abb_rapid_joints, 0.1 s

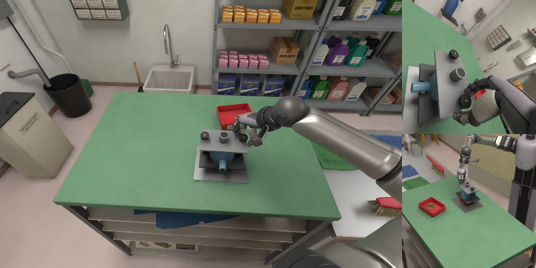R joints 131 95 53 121 -102 -59 19, 447 -307 154, 0 0 -100, 98 18 0, 41, tips 13 12 105, 20 65 105, 6 66 106, -8 34 55. Torso joints 828. Base. Head -22 48. Camera 124 -32 620, 62 -25 -74, -38 -93 0
MoveAbsJ [131.2,95.1,52.6,120.6,-102.4,-59.2,18.7], vmax, fine, tool0;
g_MoveTo 40.7;
Set_thumb [12.5,12.2,104.7];
Set_index [19.6,65.3,105.5];
Set_middle [5.7,65.7,105.6];
Set_ring [-8.3,33.7,55.4];
Set_torso [828.4];
Set_base [0.0,0.0,0.0];
Set_head [-22.1,47.9];

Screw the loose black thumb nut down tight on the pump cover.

MoveAbsJ [131.5,94.9,52.3,116.8,-92.7,-57.5,2.4], vmax, fine, tool0;
g_MoveTo 37.0;
Set_thumb [12.5,15.2,104.7];
Set_index [19.6,63.3,105.5];
Set_middle [5.7,63.7,105.6];
Set_ring [-8.3,33.7,55.3];
Set_base [-0.1,0.1,0.0];
